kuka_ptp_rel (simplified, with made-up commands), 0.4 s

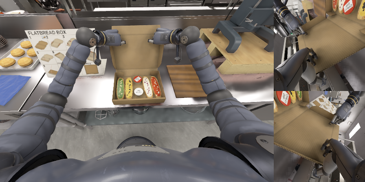R joints 48 32 -27 101 49 -60 -66, 683 -177 225, 85 -14 -50, 16 99 -1, 32, tips 16 14 107, 16 78 108, 6 44 74, -10 40 66, -21 39 60. L joints 53 23 -36 98 42 -62 -64, 688 90 225, 87 12 -48, -10 99 8, 31, tips 17 -15 108, 16 -78 108, 6 -44 74, -10 -40 66, -21 -39 60. Torso joints 730. Base. Head -4 57. Camera 120 -5 538, 54 -4 -84, -7 -100 0

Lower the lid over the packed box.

R: PTP_REL {A1 -0.70, A2 0.93, A3 1.57, A4 0.42, A5 5.93, A6 -0.16, A7 -1.97}
R: GRIP(29.5)
R: SET_thumb({thumb_x -1.0, thumb_y 1.2, thumb_z 0.0})
L: PTP_REL {A1 -1.66, A2 0.68, A3 3.19, A4 0.60, A5 6.93, A6 1.47, A7 -0.10}
L: GRIP(28.5)
L: SET_thumb({thumb_x -1.3, thumb_y -1.6, thumb_z -1.5})
